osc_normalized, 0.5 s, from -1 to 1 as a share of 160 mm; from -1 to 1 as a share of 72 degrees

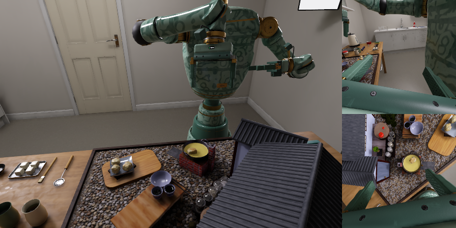R 573 -193 1132, 36 -9 -93, -49 -87 -11, 110. L 304 91 1091, -16 -98 -7, -94 17 -28, 110. Camera 1129 -367 1348, -87 7 -49, 9 100 -3

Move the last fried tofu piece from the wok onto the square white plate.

[0.074, -0.210, 0.032, -0.059, -0.029, -0.098, -1.00, 0.002, 0.000, 0.000, 0.000, 0.000, 0.000, -1.00]
